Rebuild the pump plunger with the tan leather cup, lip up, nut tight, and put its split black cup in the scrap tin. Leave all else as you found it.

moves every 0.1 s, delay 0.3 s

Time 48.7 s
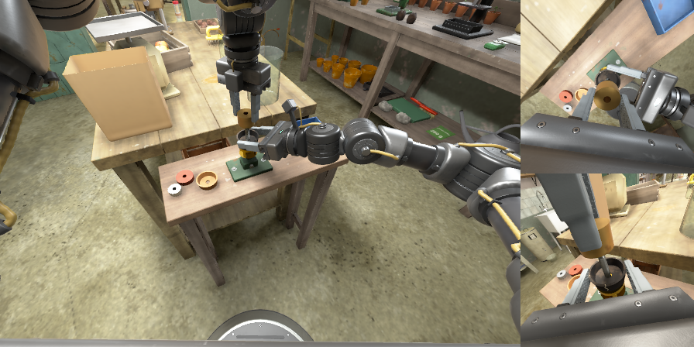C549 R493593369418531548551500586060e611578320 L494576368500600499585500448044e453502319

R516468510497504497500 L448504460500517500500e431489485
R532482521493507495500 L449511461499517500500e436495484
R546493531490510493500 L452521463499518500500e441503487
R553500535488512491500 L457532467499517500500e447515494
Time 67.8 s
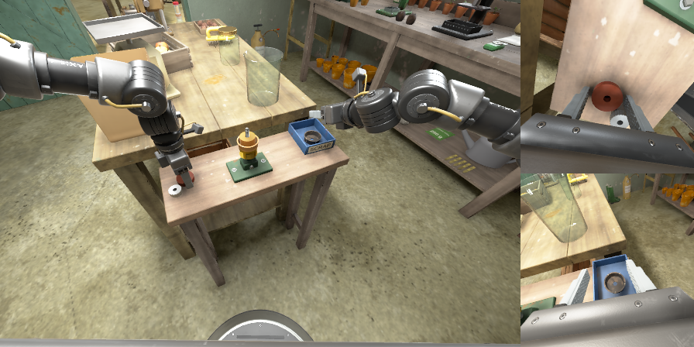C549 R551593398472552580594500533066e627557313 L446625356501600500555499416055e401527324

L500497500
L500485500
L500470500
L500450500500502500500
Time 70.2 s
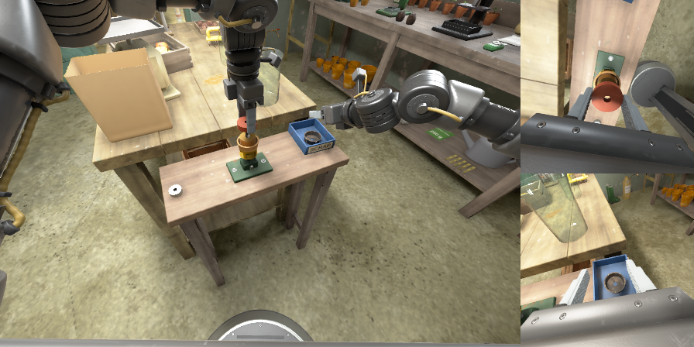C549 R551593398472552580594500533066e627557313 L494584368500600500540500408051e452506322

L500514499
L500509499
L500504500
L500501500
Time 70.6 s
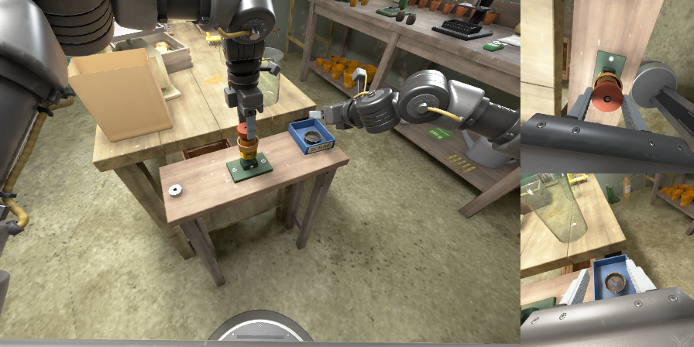C549 R551593398472552580594500533066e627557313 L494590368500600500540500408051e451509324

hold
hold
L500500500500500500515
hold
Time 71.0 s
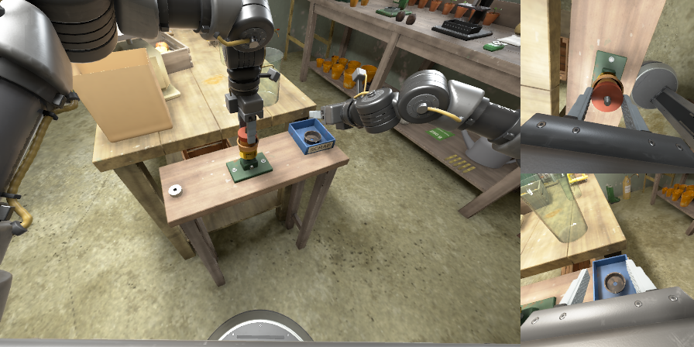C549 R551593398472552580594500533066e627557313 L494593368500600500540500408051e450511325

hold
hold
hold
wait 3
L499493499
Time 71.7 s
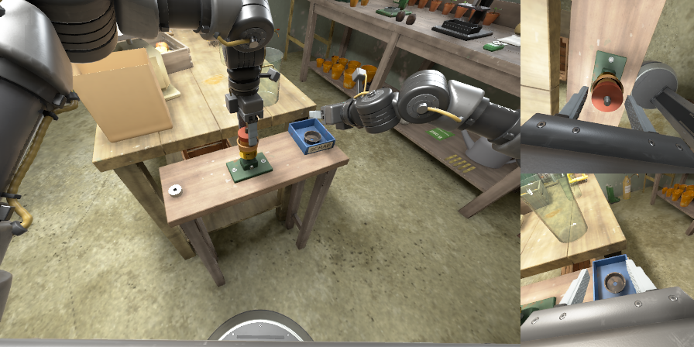C549 R551593398472552580594500533066e627557313 L494593368500600500540500408066e450511325

L499482499
L489475495500497500489
L471478486500493500500e467477490
L453486478500489500500e445476488
L444495474500487499500e436483489
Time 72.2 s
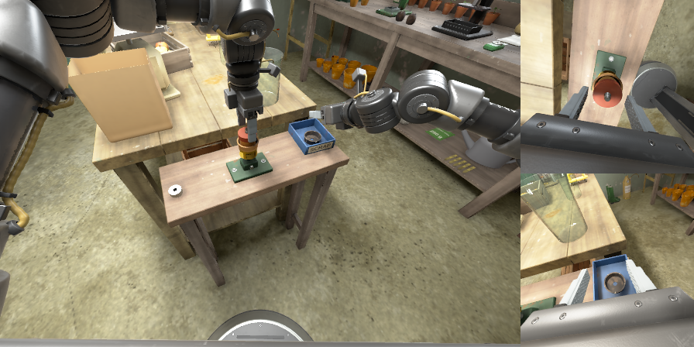C549 R551593398472552580594500533066e627557313 L494588368500600500540500408066e450509324

L442501472499486499500
L443506472499486500500
L444511473499487501500
L445516474499487501500
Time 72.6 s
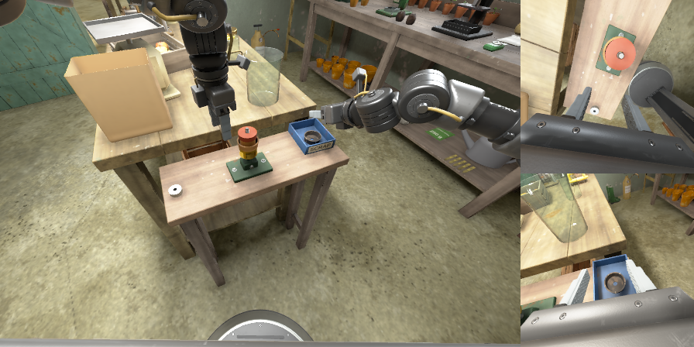C549 R551593398472552580594500533066e628557313 L476584360500600500553500415055e432501320

L449525475499488500500e448514487
L455537478500489500500e455520490
L468547484500492500500
L483553491
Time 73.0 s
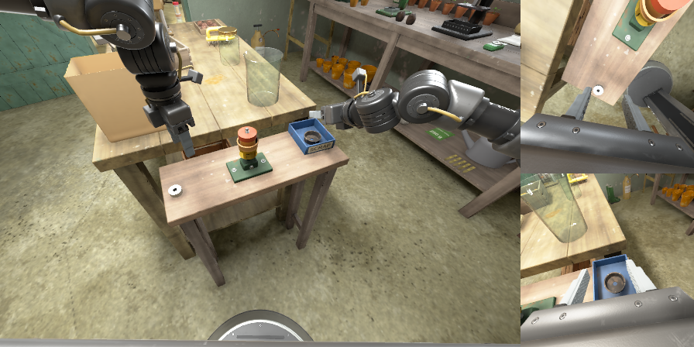C549 R551593398472552580594500533066e627557313 L453589349500600500568500427055e407503315

L493549497
L498539499
L500524499
L500510499
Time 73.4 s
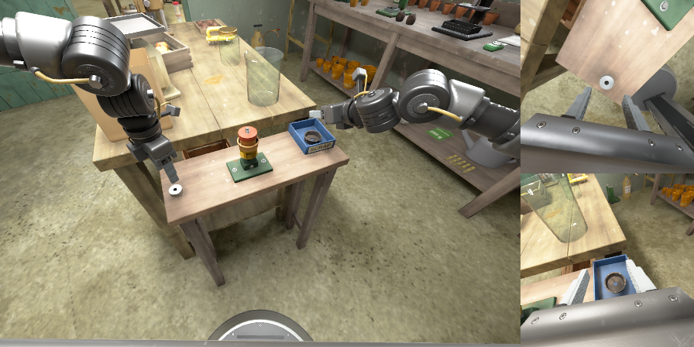C549 R551593398472552580594500533066e628557313 L442608343500600500575500433055e393513314

L500502500
hold
hold
L501509500
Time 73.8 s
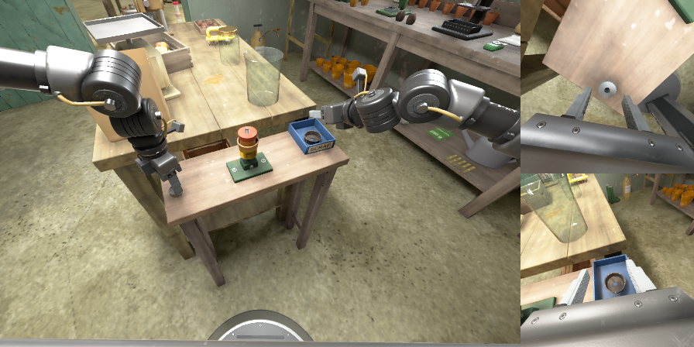C549 R551593398472552580594500533066e628557313 L442616343500600500574500433055e392521317

L501519500500499500500
L500522500
L500519500500500500460
L500511500500500500460
L500504500500500500460
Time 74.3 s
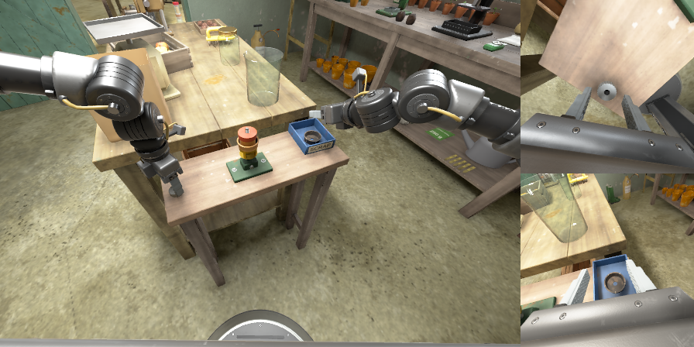C549 R551593398472552580594500533066e627557313 L442620343500600500575500433055e393523319

L500500500500500500463
L500497500
L500487500
L500472500500499500500
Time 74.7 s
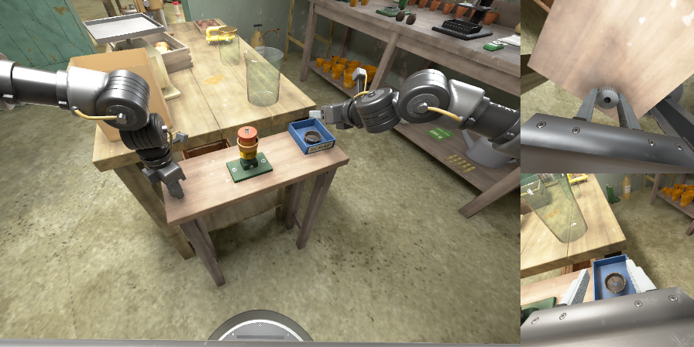C549 R551593398472552580594500533066e627557313 L442625343500600499575500434035e393527320

L501455500500494500500
L501442500500488500500
L507436503500484500500e506461485
L515437507500482500500e519456487
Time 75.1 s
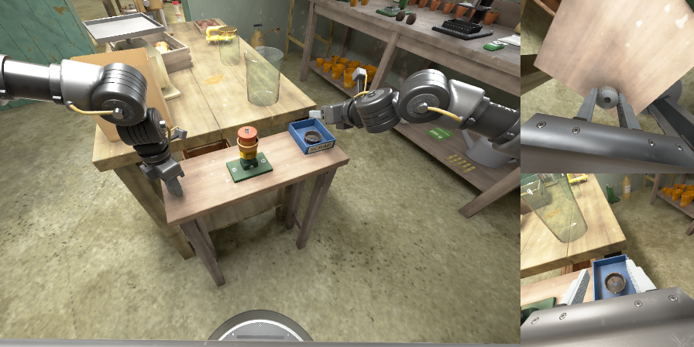C549 R551593398472552580594500533066e628557313 L442620343500600499575499434035e393524318

L530446514500481501500e536458495
L542456520500481501500e547468503
L552469525500482500500e555482512
L556479527500483500500e558492515
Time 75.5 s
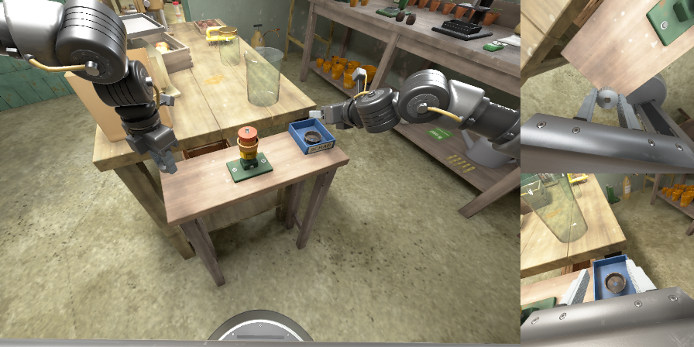C549 R551593398472552580594500533066e628557313 L445596345501600500587499450035e395509313

L559488528500484500500e563499517
L559493528500486500500e565504515
L559498527500487499500e567508512
L554501525501489500500
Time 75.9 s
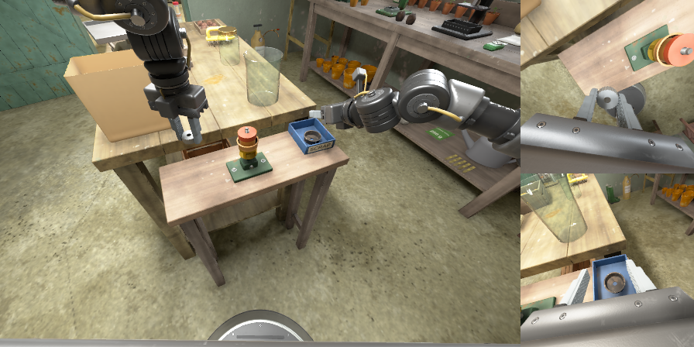C549 R551593398472552580594500533066e627557313 L464582354500600499596500474035e416500316

L542506520501491500500
L527510514501494500500
L512508507
hold
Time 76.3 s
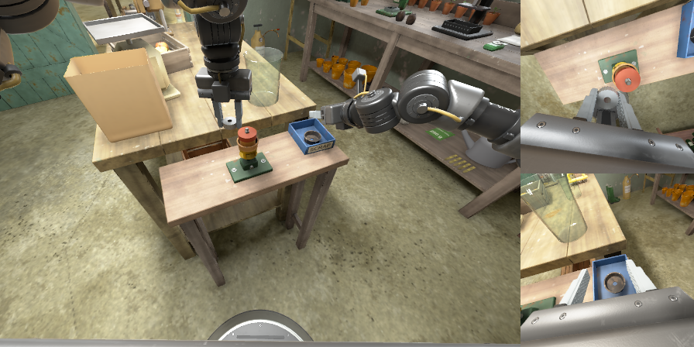C549 R551593398472552580594500533066e627557313 L487581364500600499600500492035e442503321

L499500500
hold
hold
L500505500
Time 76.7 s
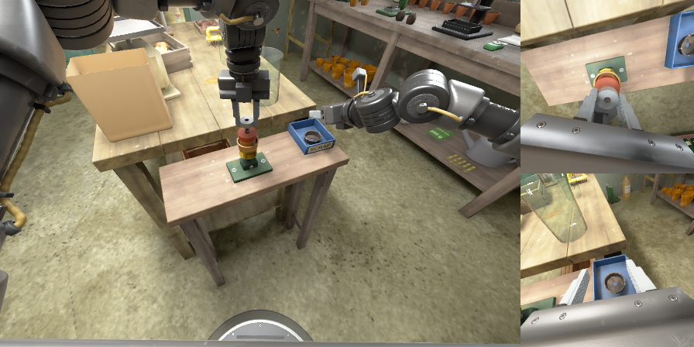C549 R551593398472552580594500533066e627557313 L495584368500600499600500497035e452507322

L499510499
L499510499
L499506499500504500500
L500502500500524500500
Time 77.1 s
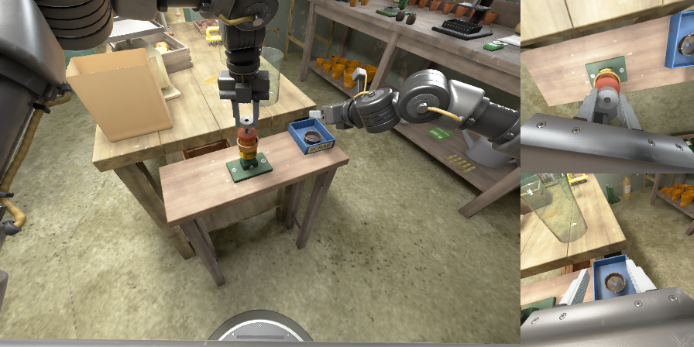C549 R551593398472552580594500533066e627557313 L494584368500600500600500497035e452507322

L500502500500547500500e502490494
L500502500500561500500
L500502500500564500500
L500501500500565500500
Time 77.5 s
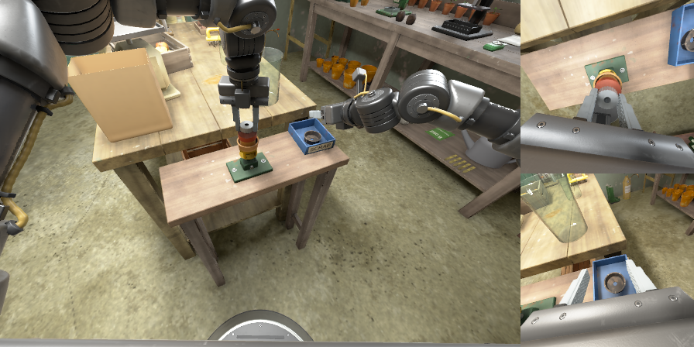C549 R551593398472552580594500533066e627557313 L494587368500600500599500486035e451508323

L500501500500564499500
L500501499500564499500e501495496
L500501499500564500500e500499499
L500501499500564500500e500500500
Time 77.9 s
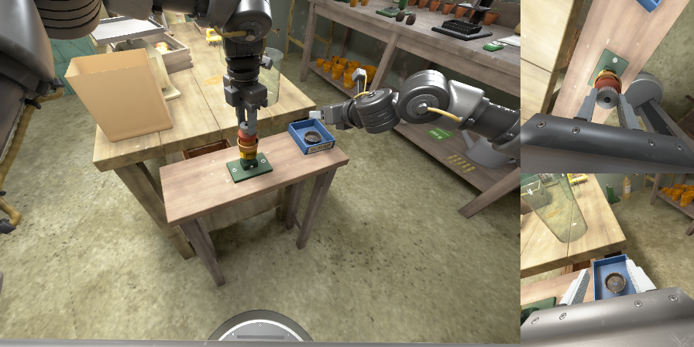C549 R551593398472552580594500533066e627557313 L494587368500600500554500416035e453503320

L501501499500565500500e500501501
L501501499500564500500
L500501499500564500500e500500500
L500501499500564500500e499501501
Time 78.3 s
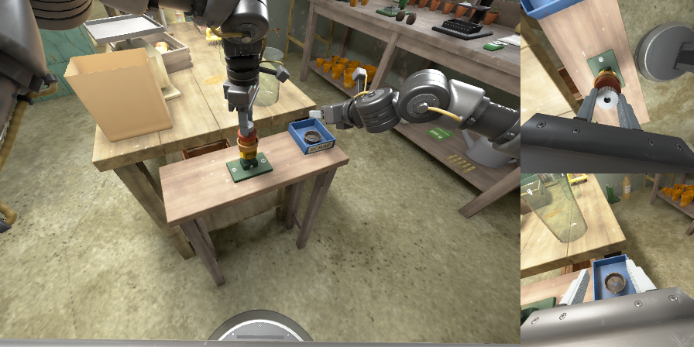C549 R551593398472552580594500533066e627557313 L494587368500600500469500405035e453502319

L500501499500563500500e498502502
L500501499500563499500e499501501
L500501499500564500500e499501500
L500501498500565500500e499500500
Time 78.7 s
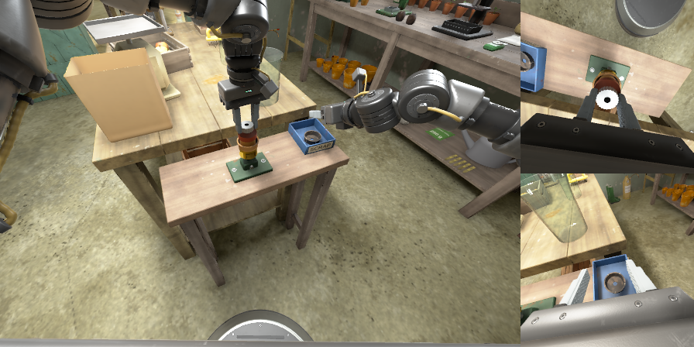C549 R551593398472552580594500533066e627557313 L494587368500600500406500465035e453502319

L500501499500564499500e499500501
L500501499500564500500e500500500
L500501499500564500500e500500500
L499500499499564500500e499500500
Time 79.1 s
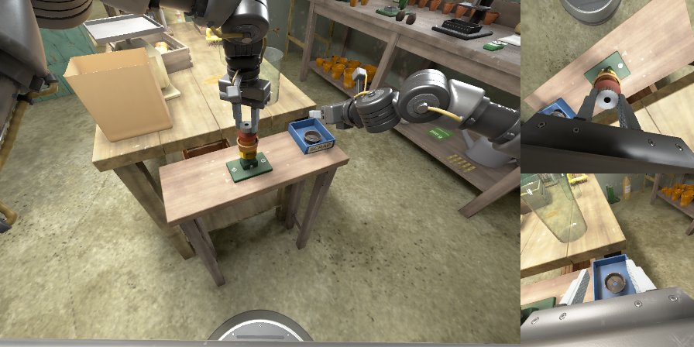C549 R551593398472552580594500533066e627557313 L494587368500600500413500550035e453502319

L499500499500563500500e499500501
L499500499500564500500e499501501
L499500499499564500500e500502501
L499500499500564500500
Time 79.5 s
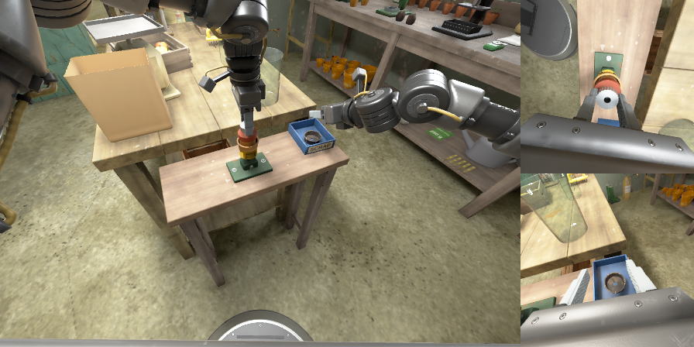C549 R551593398472552580594500533066e627557313 L494587368500600500484500599035e453501319

L500500499500560500500
L500500499500539500500
hold
L500500500500503500500
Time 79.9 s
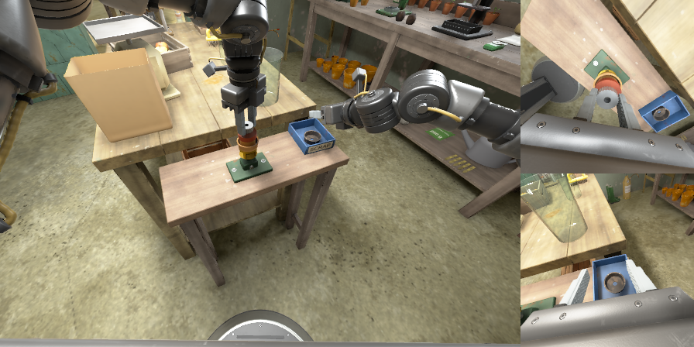C549 R551593398472552580594500533066e627557313 L494587368500600500566500575035e453501318

hold
hold
L500500500500500500511
hold
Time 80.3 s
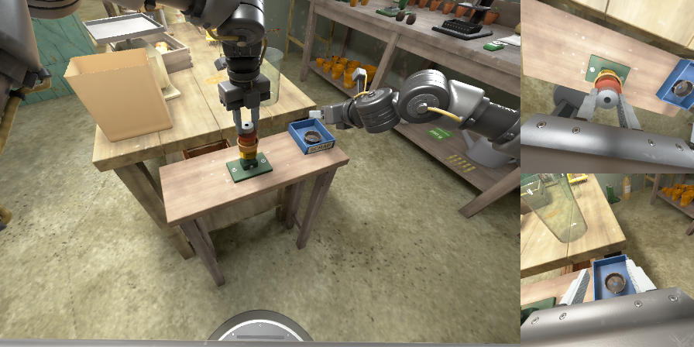C549 R551593398472552580594500533066e627557313 L494587368500600500588500548035e454499317

hold
hold
L499500500500486500500
L499500500500463500500
L499500500500444500500
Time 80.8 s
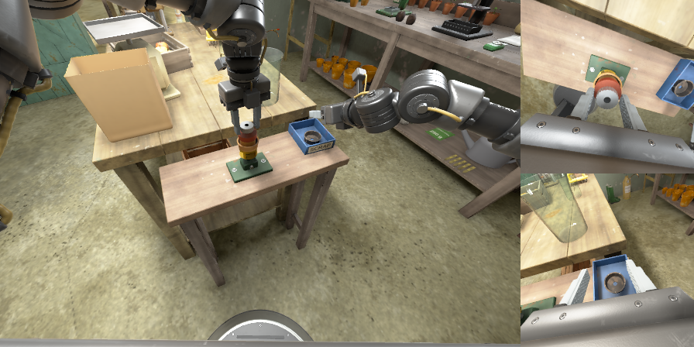C549 R551593398472552580594500533066e627557313 L494588368500600500588500547046e454499317

L500500500499438500500
L500500500499436500500
L500500499500436500500
L500500499500436501500
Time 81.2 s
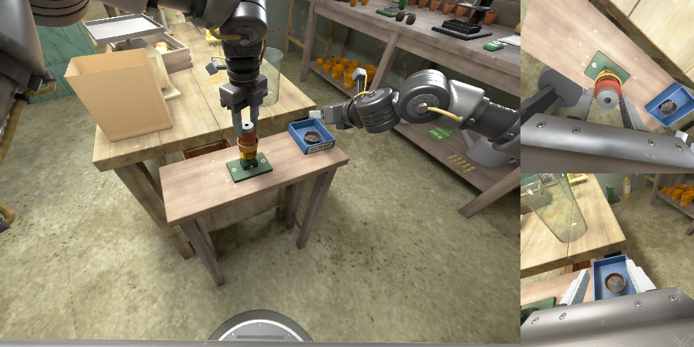C549 R551593398472552580594500533066e627557313 L494588368500600500560500580046e453501319

L500500500500437501500e498510505
L500500500500436500500e500503502
L500500500500435500500e499499500
L500499499500436500500e500498499
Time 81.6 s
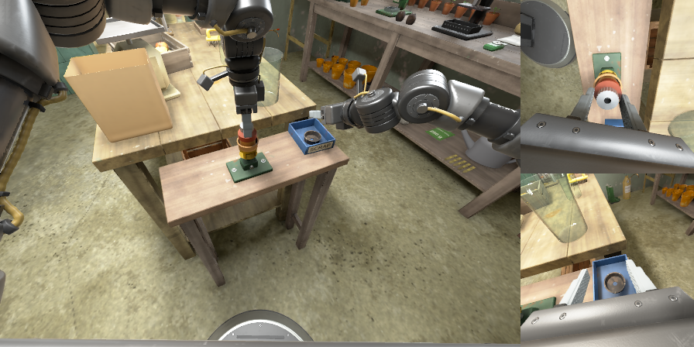C549 R551593398472552580594500533066e627557313 L494588368500600499477501597046e451507322

L500499499500436500500e500501501
L500500500500436500500e500501500
L500500500500435500500e501500500
L500500500500435501500e502499499
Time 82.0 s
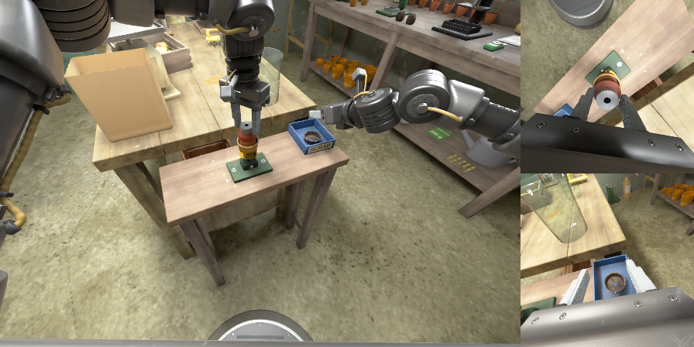C549 R551593398472552580594500533066e627557313 L494588368500600500410500543046e451508323

L500499499500436500500e501500501
L500500499500436500500e500500500
L499500500499435500500e500501500
L499500500499436500500e501500500
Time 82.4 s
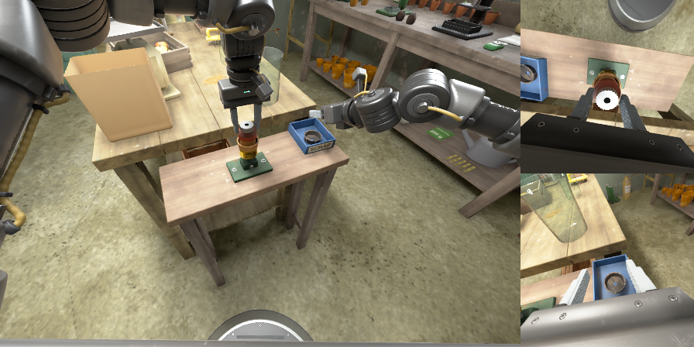C549 R551593398472552580594500533066e627557313 L494587368500600500409500458046e451507323

L500500500500436500500e500499500
L500500500500436500500e500499500
L500499500500436500500e500501501
L500499500500436500500e500500500
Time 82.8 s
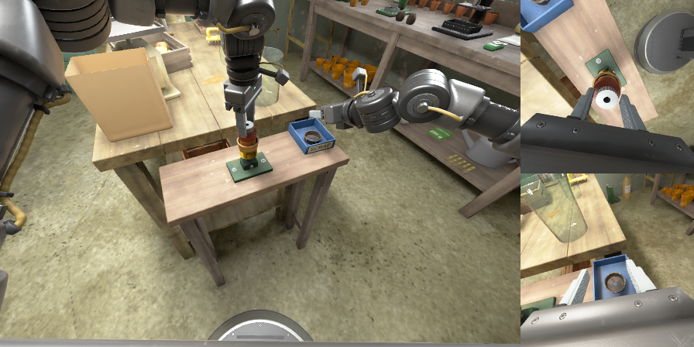C549 R551593398472552580594500533066e627557313 L494587368500600499475499403046e451508323

L500500500500436500500e501500500
L500500500500436500500e501500500
L500500499499436500500e500503502
L500500499500449500460
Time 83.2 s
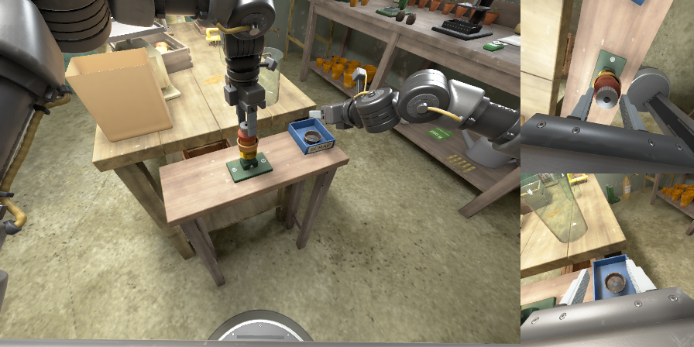C549 R551593398472552580594500533066e627557313 L494587368500600500560500420046e451508323

L499500500500473500460
L499500500500492500460
L500499500500499500460
hold
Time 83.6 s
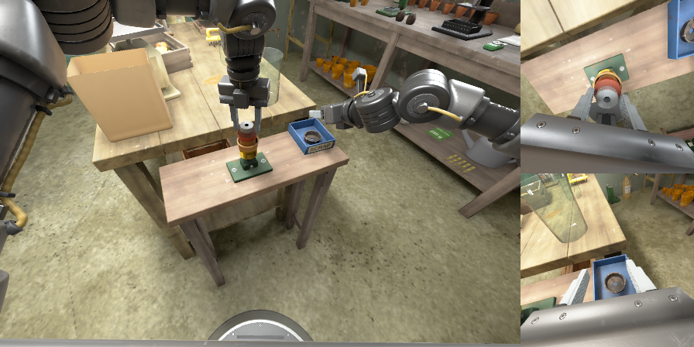C549 R551593398472552580594500533066e627557313 L494587368500600500600500490046e450509324

hold
L500500500500514500500
L500500500500537500500
L500500500500556500500e504487492
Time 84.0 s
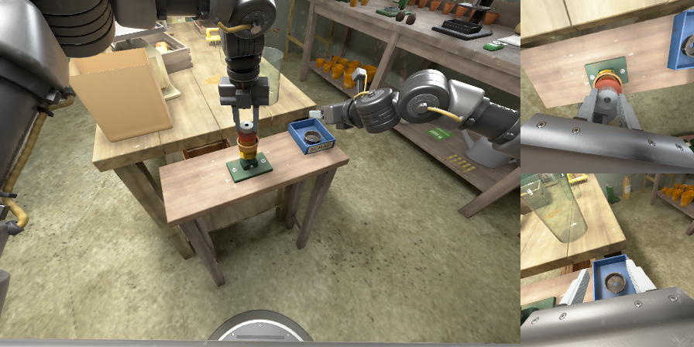C549 R551593398472552580594500533066e627557313 L494587368500600500600500498035e450509324

L500500500500563500500
L500500500500564500500
L500500500500564500500
L500500499500564500500
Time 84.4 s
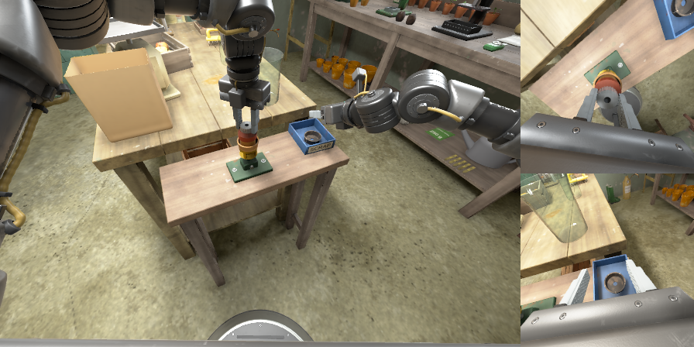C549 R551593398472552580594500533066e628557313 L494587368500600500585500447035e451507322

L500500499500563500500e501495497
L500500499500564499500e499499500
L500500499500564499500e499501501
L500499499500564500500e500501500
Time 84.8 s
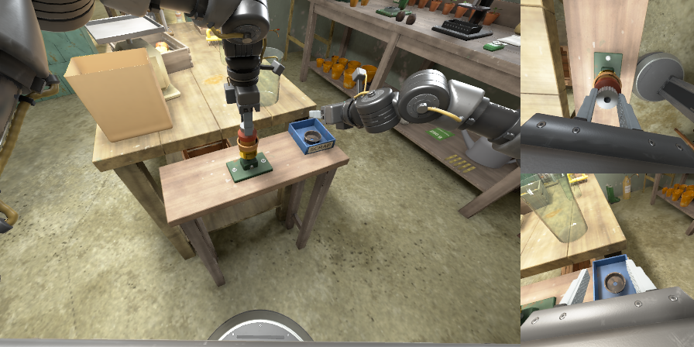C549 R551593398472552580594500533066e627557313 L494587368500600500512500401035e453502319

L500499499500563500500e500500500
L500499499500565500500e500499500
L500499499500564500500e500499500
L500499499500563500500e500500500
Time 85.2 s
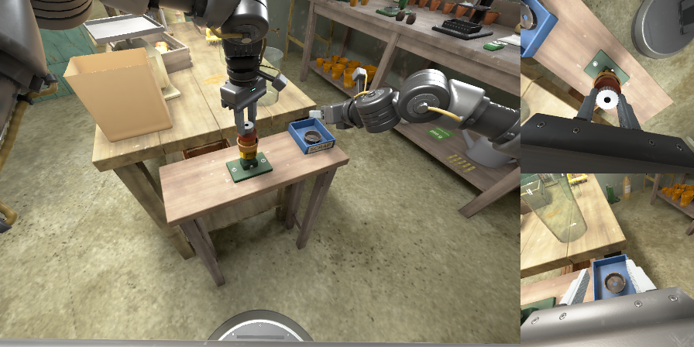C549 R551593398472552580594500533066e627557313 L494587368500600500431500428035e453502319

L500499499500563499500e500500500
L500499499500564500500e500500500
L500499499500564500500e499500500
L500499499500565499500e499500500
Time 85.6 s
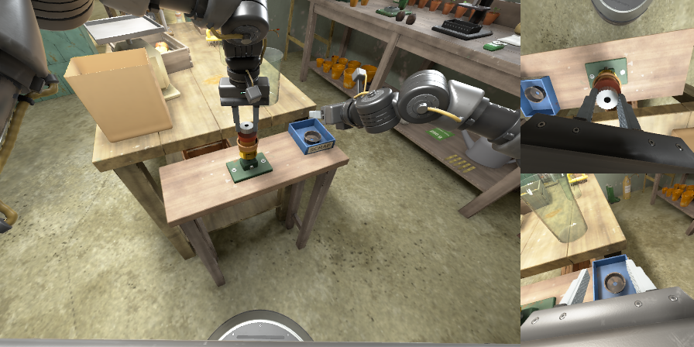C549 R551593398472552580594500533066e627557313 L494588368500600500400500508035e453502319

L500499499500564500500e500499499
L500499499500563500500e499501501
L500499499500564499500e498501502
L499499499500564500500e499500500
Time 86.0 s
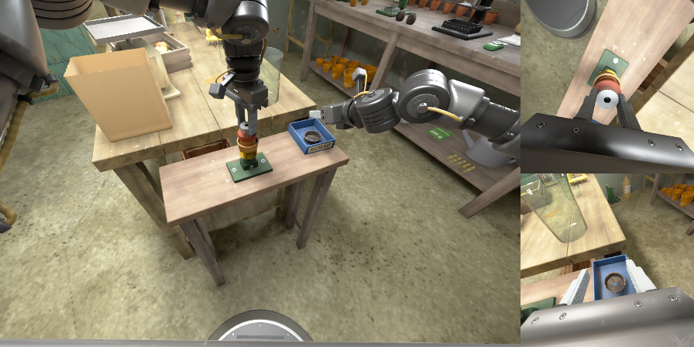C549 R551593398472552580594500533066e627557313 L494587368500600500443500582035e453501319

L499499499500564500500e500499499
L499499499500563500500
L500499499500564500500
L500499499500551500500
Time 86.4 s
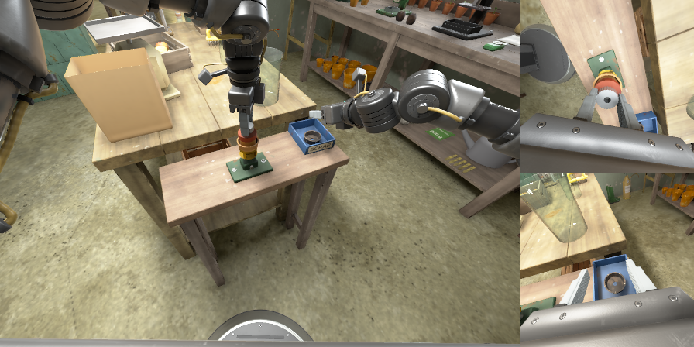C549 R551593398472552580594500533066e627557313 L494588368500600500528500596035e453502319

L500499499500527500500
hold
hold
hold
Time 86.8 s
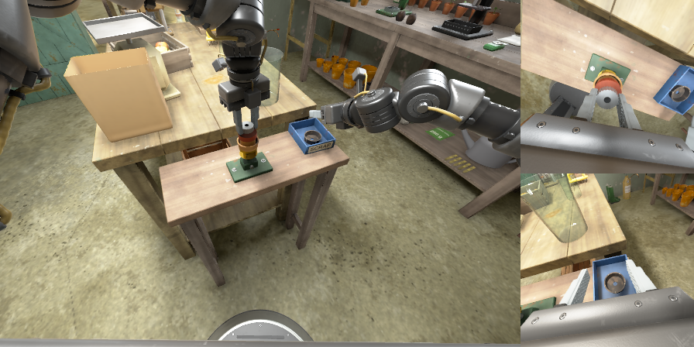C549 R551593398472552580594500533066e627557313 L494588368500600500586500550035e455499317

L500499499500500500511
hold
hold
hold
L499500501499487500500
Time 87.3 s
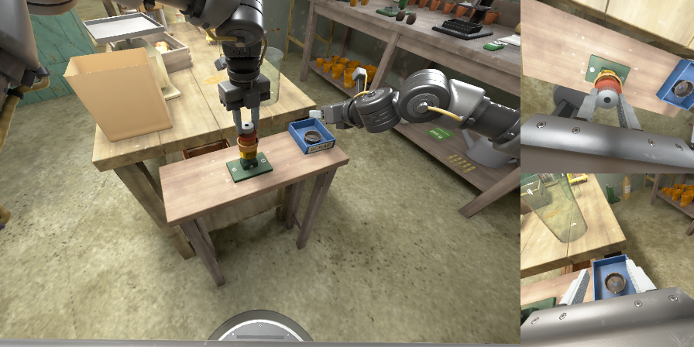C549 R551593398472552580594500533066e627557313 L494587368500600500588500548041e455498316

L499500501499463500500
L500500500500444500500
L500501499500437500500
L500500500500437500500
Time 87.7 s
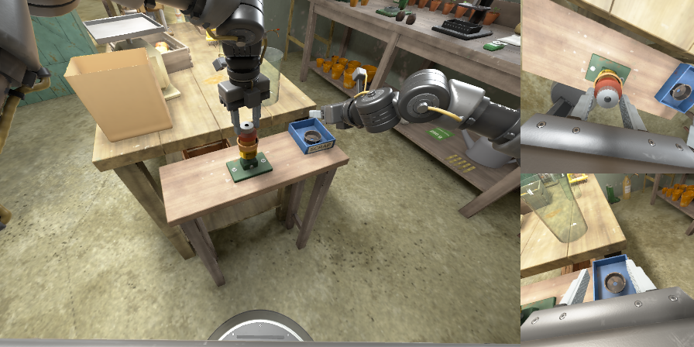C549 R551593398472552580594500533066e627557313 L494587368500600499582500558046e455499317

L500500500500436500500
L500500500500437501500
L499500500500436501500
L500500500500436500500e498507505
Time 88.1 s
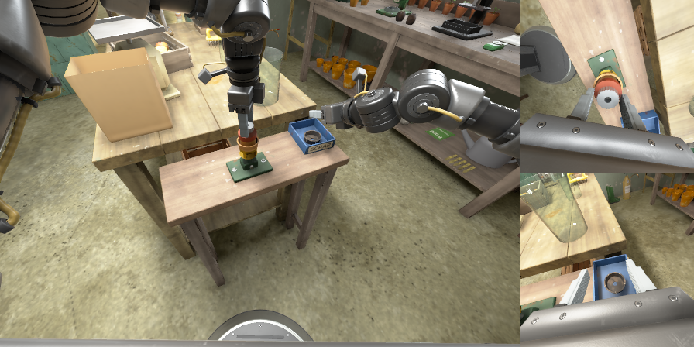C549 R551593398472552580594500533066e627557313 L494587368500600500509500600046e452503320

L500500500500436500500e499502501
L500500499500437500500e501499500
L500500499500436500500e501498499
L500499500500437500500e500499500
